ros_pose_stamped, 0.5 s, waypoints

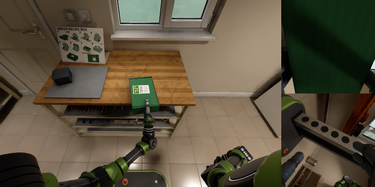R 148 -429 660, -69 68 -26, -51 -19 84, 92, tips 0 -55 145, 12 54 147, -12 54 147. L 555 -42 862, 100 5 0, 0 -1 100, 83, tips 0 48 146, 12 -52 146, -12 -52 146. Base. Head 0 52. Camera 107 -2 1558, 62 0 -79, 0 -100 0
right_pose: {position: {x: 0.1477, y: -0.4291, z: 0.6600}, orientation: {x: 0.485, y: -0.630, z: -0.601, w: 0.081}}
right_gripper: {position: 0.0921}
right_thumb: {thumb_x: 0.0000, thumb_y: -0.0550, thumb_z: 0.1454}
right_index: {index_x: 0.0115, index_y: 0.0541, index_z: 0.1467}
right_middle: {middle_x: -0.0115, middle_y: 0.0544, middle_z: 0.1468}
left_pose: {position: {x: 0.5547, y: -0.0418, z: 0.8615}, orientation: {x: 0.489, y: 0.510, z: 0.515, w: 0.485}}
left_gripper: {position: 0.0831}
left_thumb: {thumb_x: 0.0000, thumb_y: 0.0482, thumb_z: 0.1456}
left_index: {index_x: 0.0115, index_y: -0.0521, index_z: 0.1462}
left_middle: {middle_x: -0.0115, middle_y: -0.0519, middle_z: 0.1460}
base: {forward: 0.0000, left: 0.0000, turn_left: 0.000}
head: {pan: 0.000, tilt: 0.906}

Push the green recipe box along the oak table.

right_pose: {position: {x: 0.1476, y: -0.4287, z: 0.6603}, orientation: {x: 0.489, y: -0.630, z: -0.597, w: 0.086}}
right_gripper: {position: 0.0923}
right_thumb: {thumb_x: 0.0000, thumb_y: -0.0548, thumb_z: 0.1453}
right_index: {index_x: 0.0115, index_y: 0.0544, index_z: 0.1467}
right_middle: {middle_x: -0.0115, middle_y: 0.0546, middle_z: 0.1467}
left_pose: {position: {x: 0.5552, y: -0.0418, z: 0.8617}, orientation: {x: 0.489, y: 0.511, z: 0.514, w: 0.485}}
left_gripper: {position: 0.1213}
left_thumb: {thumb_x: 0.0000, thumb_y: 0.0704, thumb_z: 0.1457}
left_index: {index_x: 0.0115, index_y: -0.0679, index_z: 0.1469}
left_middle: {middle_x: -0.0115, middle_y: -0.0690, middle_z: 0.1463}
